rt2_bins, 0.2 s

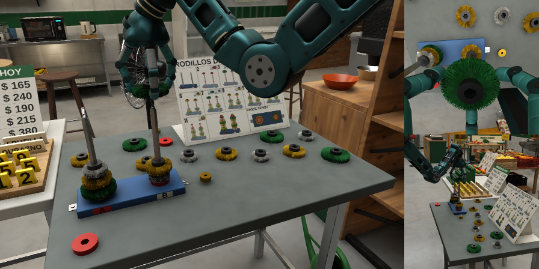R 568 110 276, 0 0 -100, -82 -57 0, 76, tips 0 -50 152, 40 23 152, -38 22 152. Base. Camera 20 446 452, 68 -60 -42, -67 -74 -2

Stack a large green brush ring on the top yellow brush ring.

0 127 128 124 130 128 123 149 128 128 128 128 128 128 128 128 128 128 128 128
